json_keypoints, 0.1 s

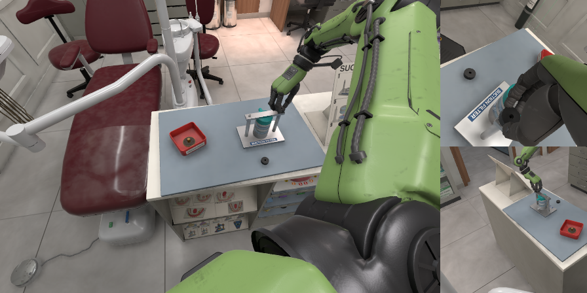R 439 -489 155, -6 -4 -100, 4 100 -4, 18, tips 13 30 124, 24 63 125, 6 64 125, -10 41 62. Base. Camera 113 -38 625, 50 -30 -81, -52 -86 0
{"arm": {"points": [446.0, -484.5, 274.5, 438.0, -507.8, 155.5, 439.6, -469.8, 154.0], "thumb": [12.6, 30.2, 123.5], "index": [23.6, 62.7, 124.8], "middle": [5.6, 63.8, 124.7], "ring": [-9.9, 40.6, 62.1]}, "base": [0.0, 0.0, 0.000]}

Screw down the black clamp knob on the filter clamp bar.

{"arm": {"points": [450.6, -489.6, 274.6, 435.8, -500.2, 155.4, 443.5, -478.2, 154.8], "thumb": [18.2, 49.8, 117.0], "index": [22.2, 53.3, 121.8], "middle": [5.8, 53.4, 120.8], "ring": [-9.9, 40.6, 59.4]}, "base": [0.0, 0.1, 0.000]}
